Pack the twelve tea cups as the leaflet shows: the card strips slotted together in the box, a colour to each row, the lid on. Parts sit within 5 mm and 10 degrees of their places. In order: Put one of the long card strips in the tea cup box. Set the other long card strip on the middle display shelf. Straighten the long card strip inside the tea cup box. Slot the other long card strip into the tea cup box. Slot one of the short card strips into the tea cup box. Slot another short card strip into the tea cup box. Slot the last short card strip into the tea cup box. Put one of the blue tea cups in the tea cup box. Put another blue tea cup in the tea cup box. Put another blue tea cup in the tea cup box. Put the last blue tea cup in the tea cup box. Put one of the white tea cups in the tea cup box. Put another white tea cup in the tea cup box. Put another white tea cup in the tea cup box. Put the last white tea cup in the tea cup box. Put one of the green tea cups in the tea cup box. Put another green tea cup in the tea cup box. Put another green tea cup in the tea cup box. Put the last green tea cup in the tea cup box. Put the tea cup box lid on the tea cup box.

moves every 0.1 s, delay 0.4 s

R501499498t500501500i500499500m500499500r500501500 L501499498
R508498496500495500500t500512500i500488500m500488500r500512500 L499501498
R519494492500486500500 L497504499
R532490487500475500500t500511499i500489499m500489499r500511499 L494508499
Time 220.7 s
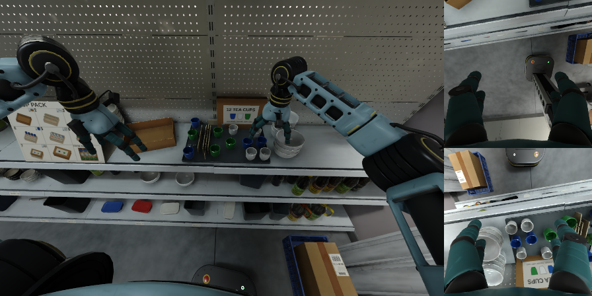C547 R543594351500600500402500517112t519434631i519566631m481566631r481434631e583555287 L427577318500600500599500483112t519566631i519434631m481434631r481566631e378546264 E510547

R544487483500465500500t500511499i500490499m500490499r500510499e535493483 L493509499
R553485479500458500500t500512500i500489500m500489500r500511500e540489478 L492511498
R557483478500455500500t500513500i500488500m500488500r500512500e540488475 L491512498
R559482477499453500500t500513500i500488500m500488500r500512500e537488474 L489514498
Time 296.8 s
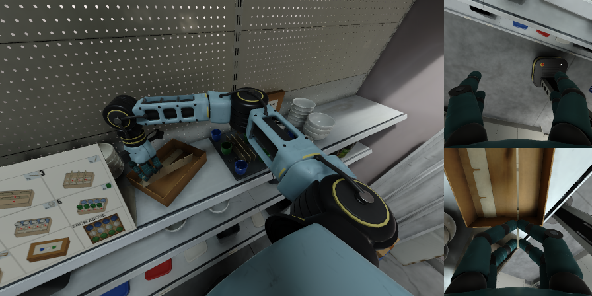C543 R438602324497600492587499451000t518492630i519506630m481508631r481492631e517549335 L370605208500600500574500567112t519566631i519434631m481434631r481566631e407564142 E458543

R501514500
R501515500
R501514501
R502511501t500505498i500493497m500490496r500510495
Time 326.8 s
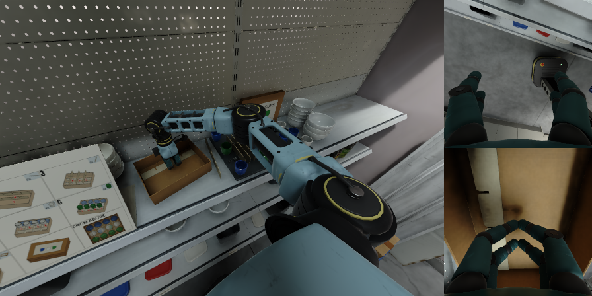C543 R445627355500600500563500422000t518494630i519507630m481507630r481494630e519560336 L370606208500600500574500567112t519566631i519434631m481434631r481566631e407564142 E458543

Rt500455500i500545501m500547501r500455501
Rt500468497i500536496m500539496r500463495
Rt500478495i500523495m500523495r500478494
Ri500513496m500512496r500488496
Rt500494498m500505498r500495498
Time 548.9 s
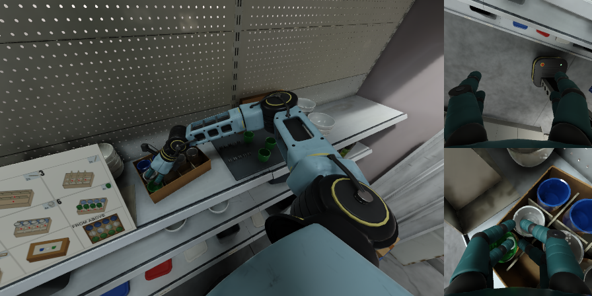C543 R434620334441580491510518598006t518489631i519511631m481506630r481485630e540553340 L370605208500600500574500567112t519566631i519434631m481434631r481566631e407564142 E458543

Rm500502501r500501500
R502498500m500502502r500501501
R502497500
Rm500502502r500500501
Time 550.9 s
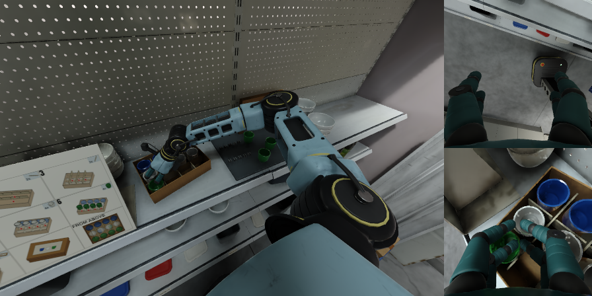C543 R434619334441580491510518598006t518489631i519511631m481509630r481495628e540553340 L370605208500600500574500567112t519566631i519434631m481434631r481566631e407564142 E458543

R503498500
R503500500
R502502500
hold
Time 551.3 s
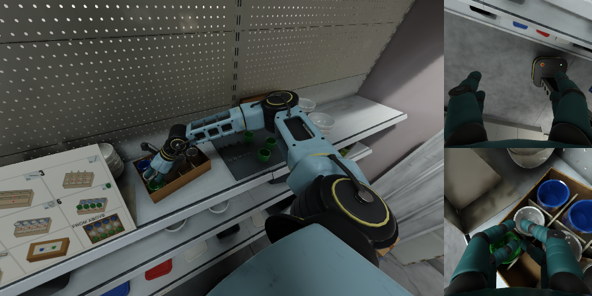C543 R434619334441580491510518598006t518489631i519511631m481509630r481495628e540553340 L370605208500600500574500567112t519566631i519434631m481434631r481566631e407564142 E458543

hold
hold
hold
Rm500503500r500487503
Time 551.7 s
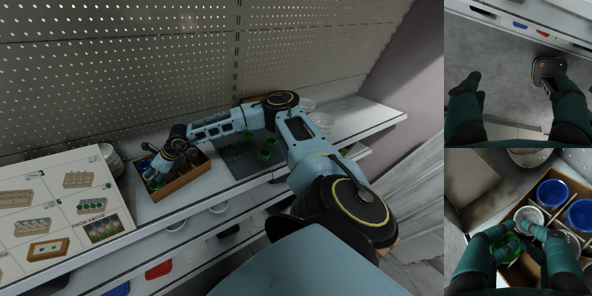C543 R434619334441580491510518598006t518489631i519511631m481509630r481495628e540553340 L370605208500600500574500567112t519566631i519434631m481434631r481566631e407564142 E458543

Rm500504500
Rm500505500r500487503
Rm500502500r500492501
Rm500499500r500499500
Rm500498501r500503500
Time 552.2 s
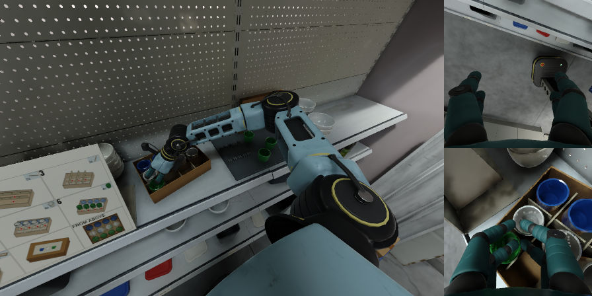C543 R434619334441580491510518598006t518489631i519511631m481510630r481494629e540553340 L370605208500600500574500567112t519566631i519434631m481434631r481566631e407564142 E458543

Rr500504500
Rr500503500
hold
hold
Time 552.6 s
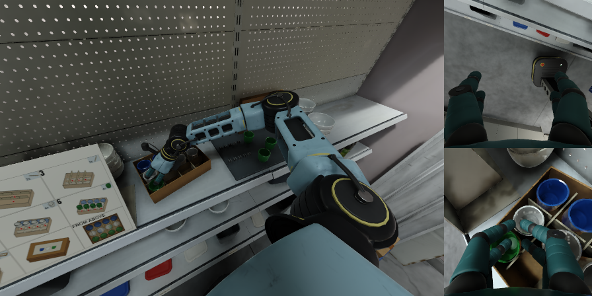C543 R434619334441580491510518598006t518489631i519511631m481513630r481482631e540553340 L370605208500600500574500567112t519566631i519434631m481434631r481566631e407564142 E458543

R502489499t500497500i500503500m500503500
R502476500e503488499
R505461502500501500500i500503500 Le500496499
R512453504500502500500
R526454511500504500500
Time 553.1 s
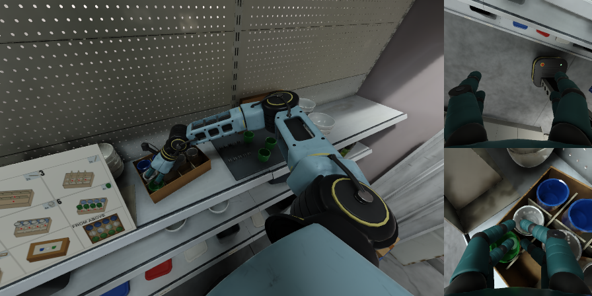C543 R434619334441580491510518598006t518489631i519511631m481511631r481486631e540553340 L370605208500600500574500567112t519566631i519434631m481434631r481566631e407564142 E458543

R541462519500505500500
R554474526499505500500
R562485530499505500500
R566493531499505499500
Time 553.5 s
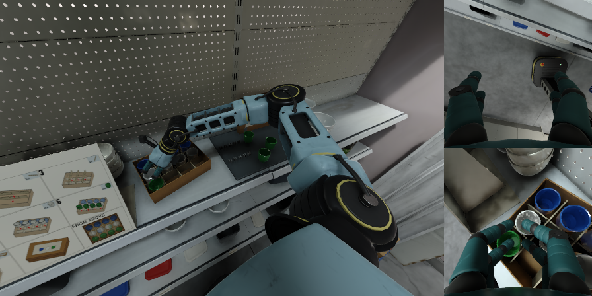C543 R435610335441580492511518598012t518486631i519514631m481514631r481486631e543548340 L370605208500600500574500567112t519566631i519434631m481434631r481566631e407564142 E458543

R567498531500506499500
R567500531500506499500
R567501531500506499500
R567501531500505499500
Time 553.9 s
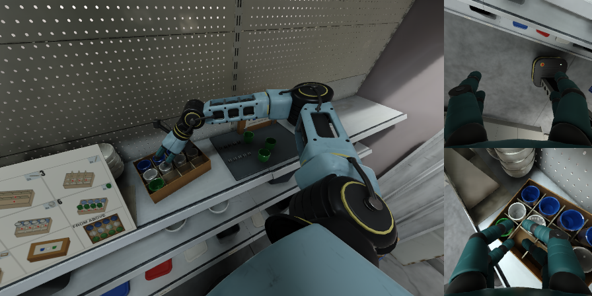C543 R449600342440580495517518597012t518486631i519514631m481514631r481486631e558547337 L370606208500600500574500567112t519566631i519434631m481434631r481566631e407564142 E458543

R567501531500505499500
R567501532500506499500
R567501532500506499500
R568501531500506499500
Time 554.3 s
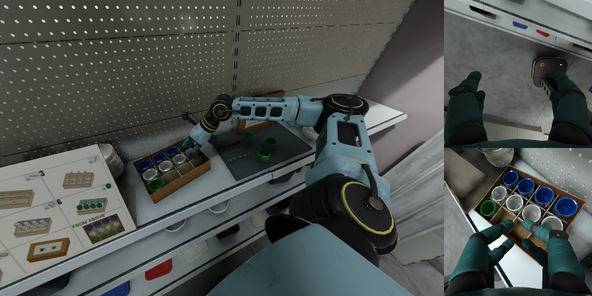C543 R470599352440580499523518596012t518486631i519514631m481514631r481486631e576552330 L370606208500600500574500567112t519566631i519434631m481434631r481566631e407564142 E458543

R568500532500506499500e523511473
R568500532500506499500e519512476
R567501531500506500500
R567501531500506500500
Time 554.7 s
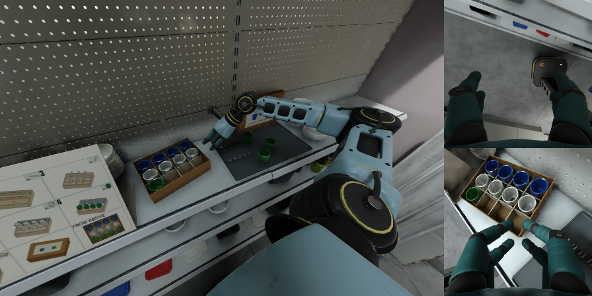C543 R490600362440580503529518594012t518486631i519514631m481514631r481486631e588556321 L370606208500600500574500567112t519566631i519434631m481434631r481566631e407564142 E458543

R567501531500506500500
R567501532500506499500
R567500531500506499500
R567501531500506499500
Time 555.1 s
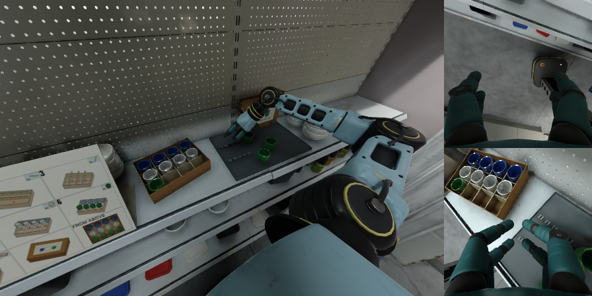C543 R511599372441580506534518592012t518486631i519514631m481514631r481486631e595559313 L370606208500600500574500567112t519566631i519434631m481434631r481566631e406564142 E458543

R567501531500506499500e498502503
R566504530500506499500
R563509529500506499500
R552519523500505499500
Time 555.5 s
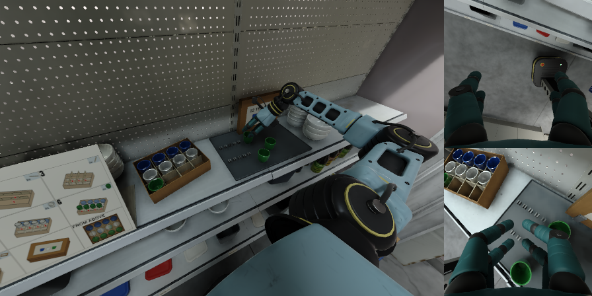C543 R531600383441580510540519590012t518486631i519514631m481514631r481486631e598560309 L370606208500600500574500567112t519566631i519434631m481434631r481566631e406564142 E458543

R538528517500504499500
R523530509
R512528504
R505518501
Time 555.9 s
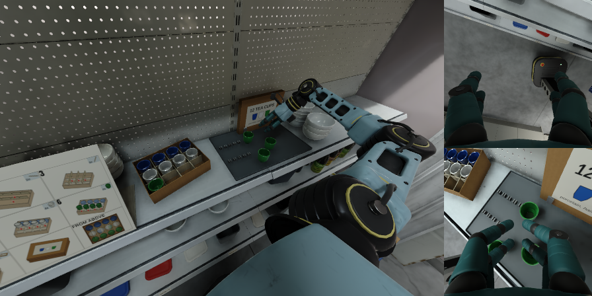C543 R549600391441580513545519587012t518486631i519514631m481514631r481486631e597560310 L370606208500600500574500567112t519566631i519434631m481434631r481566631e406564142 E458543

R503510499501501499500
hold
hold
hold
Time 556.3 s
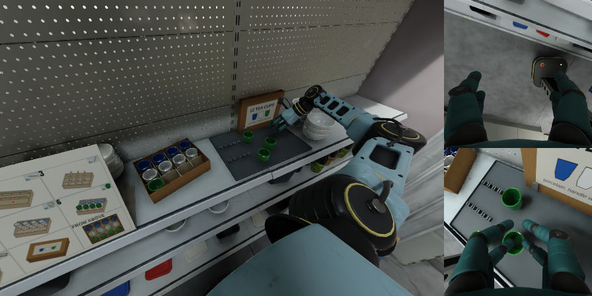C543 R560609397442580514548520586012t518486631i519514631m481514631r481486631e595560313 L370605208500600500574500567112t519566631i519434631m481434631r481566631e406564142 E458543

hold
R500499499
hold
R499499498
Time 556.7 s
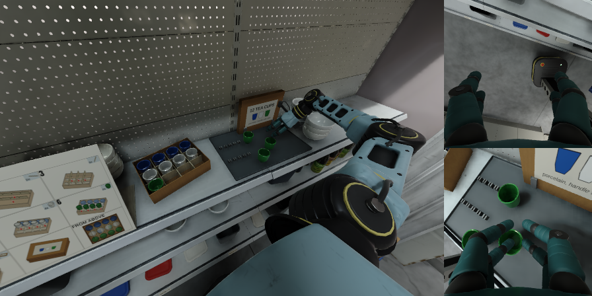C543 R561612397443580515549519585012t518486631i519514631m481514631r481486631e595560313 L370605208500600500574500567112t519566631i519434631m481434631r481566631e406564142 E458543

R499499498
hold
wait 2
R501509500
R502518501
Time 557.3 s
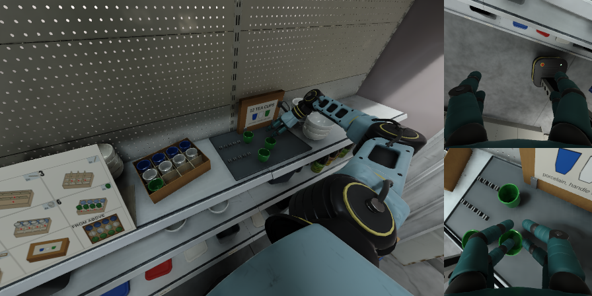C543 R561612397443580515549518585012t518486631i519514631m481514631r481486631e595560312 L370605208500600500574500567112t519566631i519434631m481434631r481566631e406564142 E458543

R502523501
R501520501
R501514500
R501507499
hold
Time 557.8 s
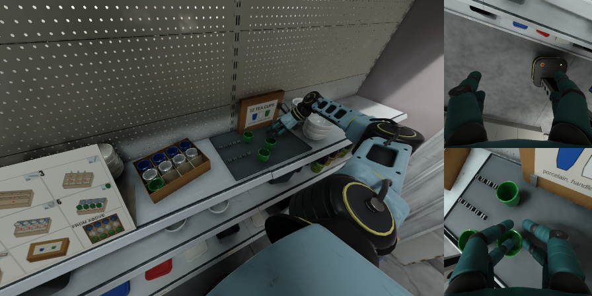C543 R561615398443580515549519585012t518486631i519514631m481514631r481486631e595560313 L370605208500600500574500567112t519566631i519434631m481434631r481566631e406564142 E458543

hold
hold
hold
Rt500503500i500497500m500487496r500513496
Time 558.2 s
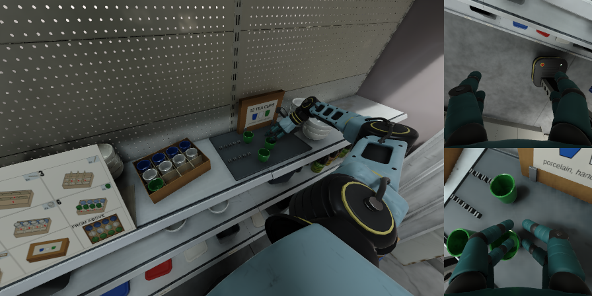C543 R561620398443580515549519585012t518486631i519514631m481514631r481486631e594559314 L370605208500600500574500567112t519566631i519434631m481434631r481566631e406564142 E458543

hold
Ri500497500
Rm500489495r500511495
Rm500484492r500516492
Rm500484491r500516491
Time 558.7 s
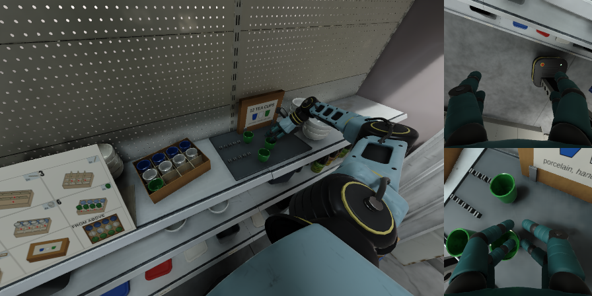C543 R561620398443581515549518585010t518488631i519513631m481509630r481491630e594560314 L370605208500600500574500567112t519566631i519434631m481434631r481566631e406564142 E458543

Rm500484491r500516491
hold
Rm500484491
hold
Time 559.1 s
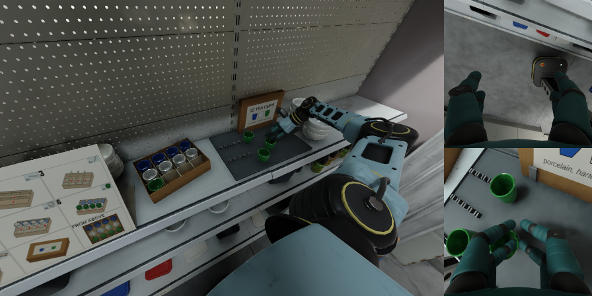C543 R561620398443581515549518585006t518489631i519511631m481507629r481493629e594560314 L370605208500600500574500567112t519566631i519434631m481434631r481566631e406564142 E458543

hold
R500489499
R500478499
R499463498
R497453497500499500500
R485446491500497500500e504501494
R471447485500495500500e504502494
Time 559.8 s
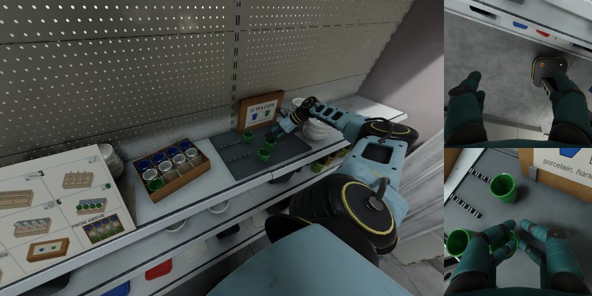C543 R561620398443581516549518585006t518489631i519511631m481507629r481493629e594560314 L370605208500600500574500567112t519566631i519434631m481434631r481566631e406564142 E458543

R454458478500494500500e505503492
R442473472500493500500e504502494
R435486468500493500500e503503495
R432493466500493501500
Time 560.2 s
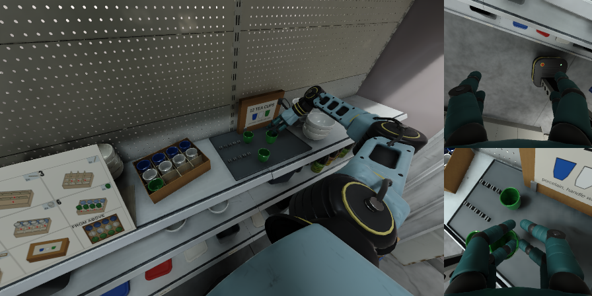C543 R560607397443580515548518586006t518489631i519511631m481507629r481493629e595559312 L370605208500600500574500567112t519566631i519434631m481434631r481566631e406564142 E458543

R430497466499492501500
R429498465499492501500
R429499465499492501500
R430500465500492501500
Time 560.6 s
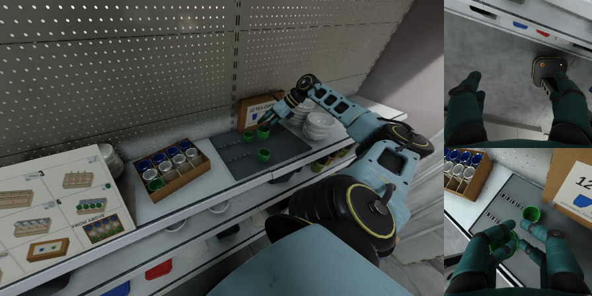C543 R544596390442581512543518589006t518489631i519511631m481507629r481493629e597560310 L370605208500600500574500567112t519566631i519434631m481434631r481566631e406564142 E458543

R430500465500492501500
R430500464499492501500
R429500464499492501500
R429500465499493501500
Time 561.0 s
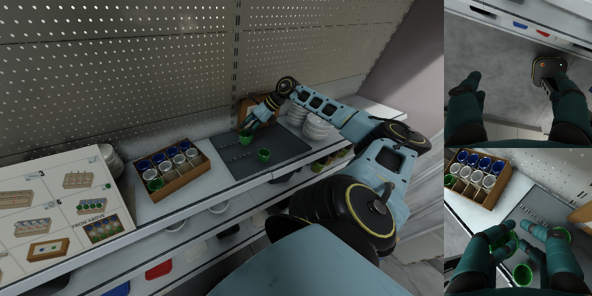C543 R522596380442581507536518592006t518489631i519511631m481507629r481493629e596559312 L370606208500600500574500567112t519566631i519434631m481434631r481566631e406564142 E458543

R429500465500493501500
R429499465500493501500
R430499464500492501500e458486529
R430499465500492501500e452483529
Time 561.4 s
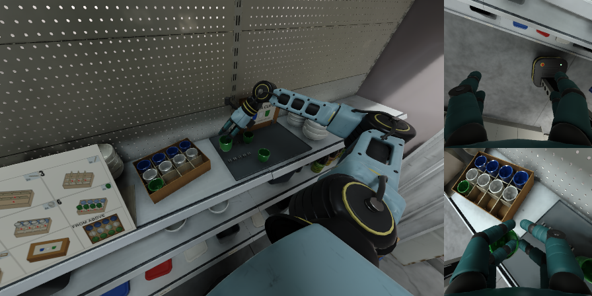C543 R500596369441581502528518594006t518489631i519511631m481507629r481493629e590556319 L370606208500600500574500567112t519566631i519434631m481434631r481566631e406564142 E458543

R430500465500492501500
R432502466500493501500
R439508469500494501500
R448514473500495501500
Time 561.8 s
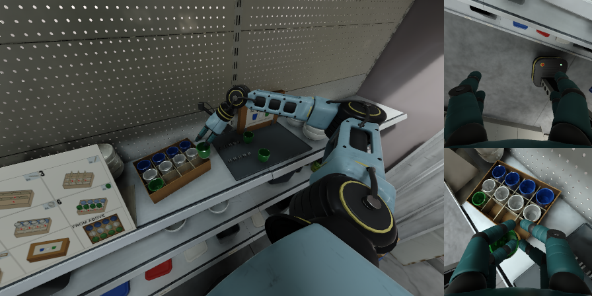C543 R478596359441581497521518596006t518489631i519511631m481507629r481493629e580553328 L370606208500600500574500567112t519566631i519434631m481434631r481566631e407564142 E458543

R465519482
R481521489
R493517495
hold
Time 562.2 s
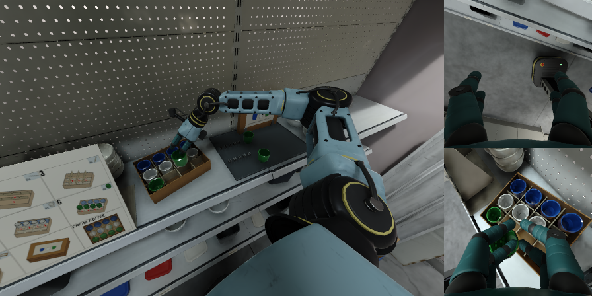C543 R459596350442581493514518597006t518489631i519511631m481507629r481493629e563548336 L370606208500600500574500567112t519566631i519434631m481434631r481566631e407564142 E458543

hold
hold
hold
hold
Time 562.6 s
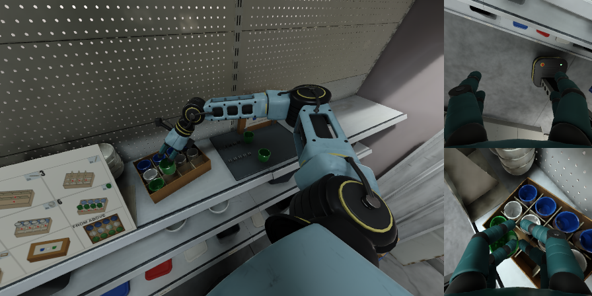C543 R448602344442581491510518598006t518489631i519511631m481507629r481493629e555548338 L370606208500600500574500567112t519566631i519434631m481434631r481566631e407564142 E458543

hold
hold
R502500500
R503500500
hold
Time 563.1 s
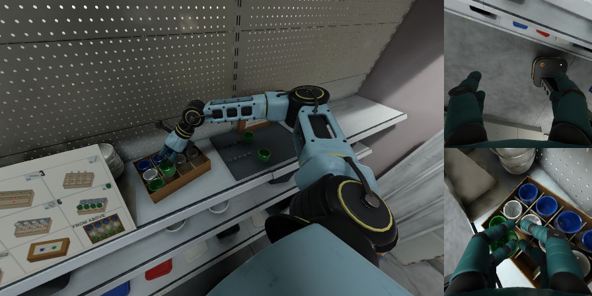C543 R447603344441581491510518598006t518489631i519511631m481507629r481493629e555549338 L370606208500600500574500567112t519566631i519434631m481434631r481566631e407564142 E458543

hold
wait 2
R502512499
R502524499499499500500e497504501
R502536499
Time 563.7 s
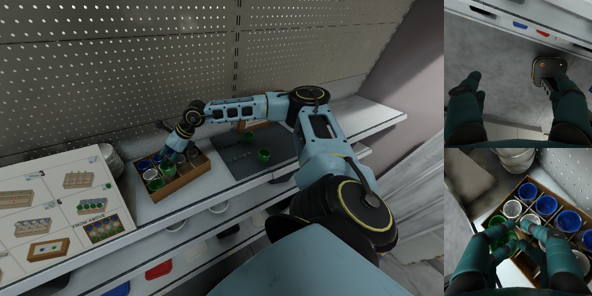C543 R448604344441581491510518598006t518489631i519511631m481507629r481493629e555549338 L370606208500600500574500567112t519566631i519434631m481434631r481566631e407564142 E458543

R502539500
R502535500
R502528499
R502517499
hold
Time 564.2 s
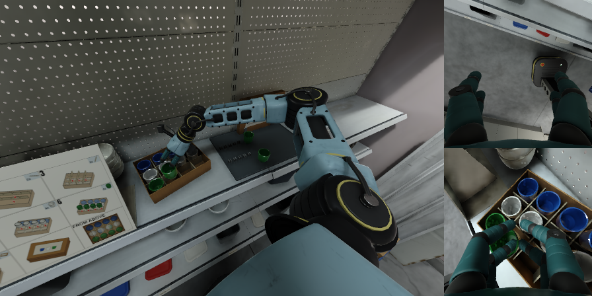C543 R448609344442581490510519598006t518489631i519511631m481507629r481493629e555550338 L370606208500600500574500567112t519566631i519434631m481434631r481566631e407564142 E458543

hold
hold
hold
Rm500506501r500493500
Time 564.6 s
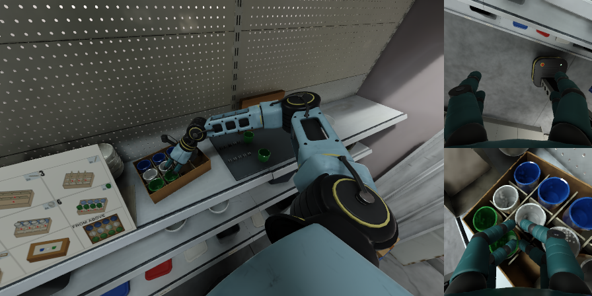C543 R448619344442581490509519598006t518489631i519511631m481507629r481493629e553553339 L370606208500600500574500567112t519566631i519434631m481434631r481566631e407564142 E458543

Rm500510502r500492499
Rm500513502
Rm500511502r500495499
Rr500499500
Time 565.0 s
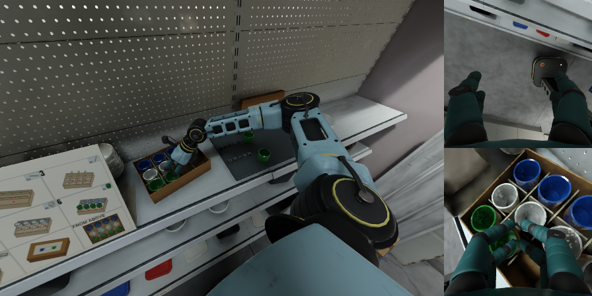C543 R448620344442581490510519598006t518489631i519511631m481507629r481493629e553554339 L370606208500600500574500567112t519566631i519434631m481434631r481566631e407564142 E458543

Rm500505502r500501501
R501501501m500501502r500502501
Rm500498502
Rm500496502
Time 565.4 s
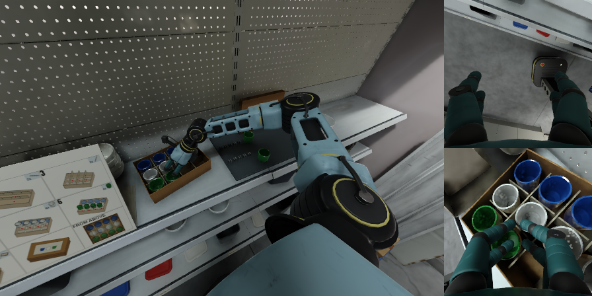C543 R448620344442581490510519598006t518489631i519511631m481515630r481485628e553554339 L370606208500600500574500567112t519566631i519434631m481434631r481566631e407564142 E458543

Rm500495501
Rm500495499
Rm500497497
Rm500502497
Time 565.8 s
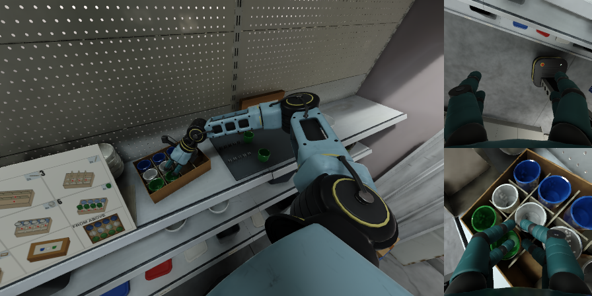C543 R448620344442581490510519598006t518489631i519511631m481513631r481487629e553553339 L370606208500600500574500567112t519566631i519434631m481434631r481566631e407564142 E458543

hold
Rm500503500
Rm500501501
R501496499t500497500i500503500m500504502r500499502
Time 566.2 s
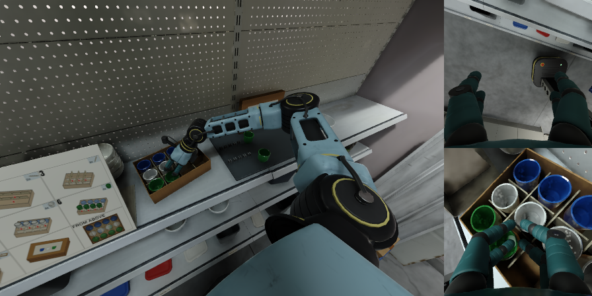C543 R448620344442581490510519598006t518489631i519511631m481508630r481487629e553554339 L370606208500600500574500567112t519566631i519434631m481434631r481566631e407564142 E458543

R501485500
R503471500i500503500
R508457502500501500500
R517450505500502500500
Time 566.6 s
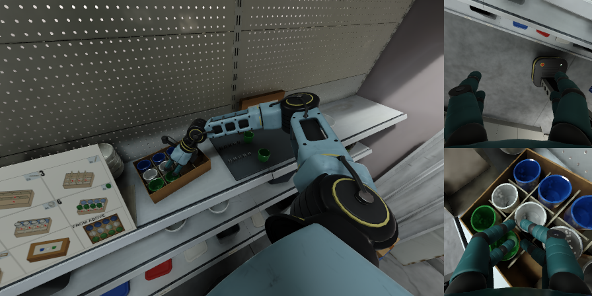C543 R448620344442581490510519598006t518489631i519511631m481511629r481487629e553554339 L370606208500600500574500567112t519566631i519434631m481434631r481566631e407564142 E458543

R534453510500503500500
R551463515500503500500
R564477520500503500500
R571488522
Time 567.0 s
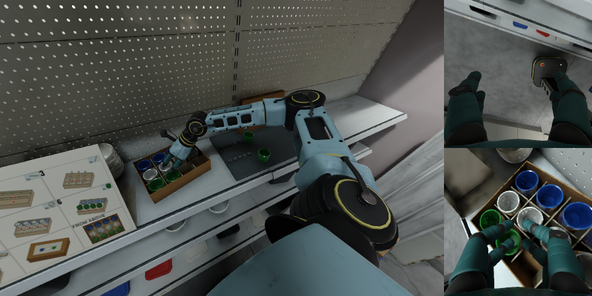C543 R449613344441581491510519598012t518486631i519514631m481514631r481486631e555552338 L370606208500600500574500567112t519566631i519434631m481434631r481566631e407564142 E458543

R574495523500502500500
R575499523499503499500
R575500523499503499500
R575501523500503499500
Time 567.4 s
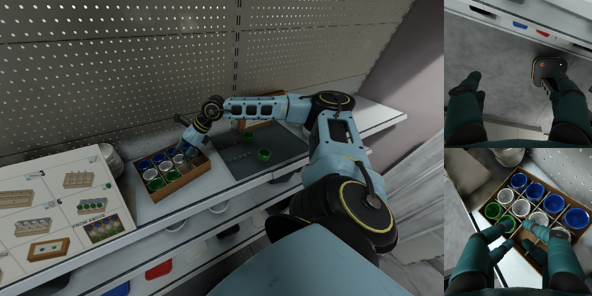C543 R461600348441580493513518597012t518486631i519514631m481514631r481486631e568550334 L370606208500600500574500567112t519566631i519434631m481434631r481566631e407564142 E458543

R575501523500503499500e534514463
R576501523500503499500e530516465
R575501522499503499500e525515468
R575501522499503500500
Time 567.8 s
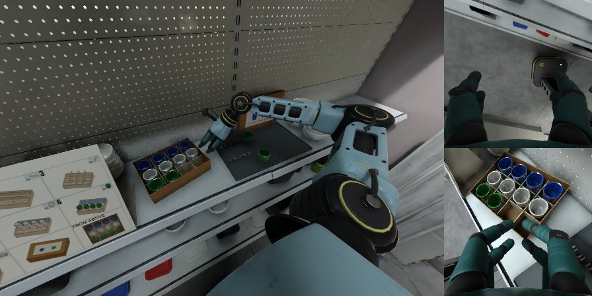C543 R487599357440580495516518597012t518486631i519514631m481514631r481486631e585554324 L370606208500600500574500567112t519566631i519434631m481434631r481566631e407564142 E458543

R575501523499503499500
R575501523500503499500
R574504523500503499500
R570509521500503499500e506507488
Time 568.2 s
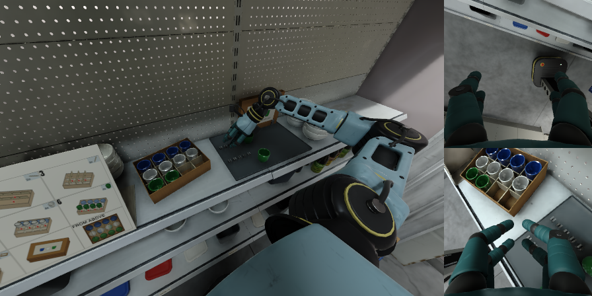C543 R510599365440580497520518596012t518486631i519514631m481514631r481486631e595559313 L370606208500600500574500567112t519566631i519434631m481434631r481566631e406564142 E458543

R558520517e504506491
R543528512500502499500
R526531506
R513528502
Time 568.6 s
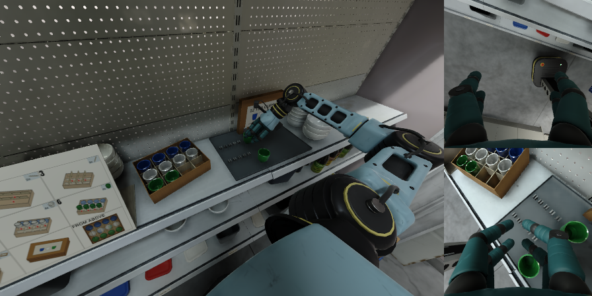C543 R532600372440580499523518596012t518486631i519514631m481514631r481486631e600561306 L370606208500600500574500567112t519566631i519434631m481434631r481566631e406564142 E458543

R505518500
R502509499
hold
R501501499
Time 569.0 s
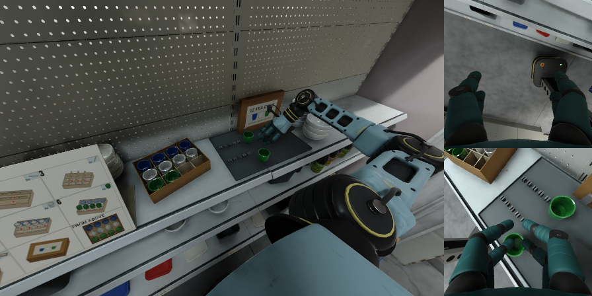C543 R545608376440580500525519595012t518486631i519514631m481514631r481486631e600563303 L370605208500600500574500567112t519566631i519434631m481434631r481566631e406564142 E458543

hold
hold
hold
hold
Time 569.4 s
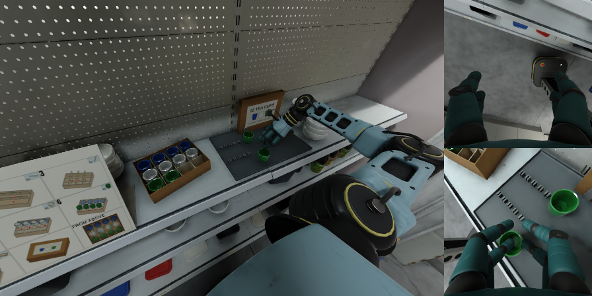C543 R546612377441581500525518595012t518486631i519514631m481514631r481486631e601563303 L370606208500600500574500567112t519566631i519434631m481434631r481566631e406564142 E458543

R500499499
R499499499
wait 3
R502510499
R504519500
R504524500
R503522500
